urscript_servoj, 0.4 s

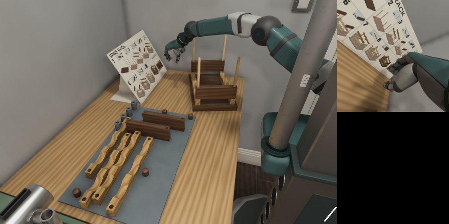R joints -59 55 51 29 -23, 467 677 923, 29 3 -96, 22 97 10, 33, tips 15 23 124, 21 71 125, 4 71 125. Torso joints 527. Base. Camera -607 328 1403, 75 27 -60, 32 -95 -3
servoj([-1.0300, 0.9525, 0.8963, 0.5013, -0.3990])
rq_move(168)
set_thumb([0.015, 0.023, 0.124])
set_index([0.021, 0.071, 0.125])
set_middle([0.004, 0.071, 0.125])
set_torso([0.527])
set_base([0.000, 0.000, 0.0000])

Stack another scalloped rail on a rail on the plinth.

servoj([-1.0321, 0.9485, 0.9022, 0.4985, -0.3989])
set_thumb([0.016, 0.023, 0.124])
set_middle([0.004, 0.071, 0.126])
set_base([-0.085, -0.003, 0.0614])
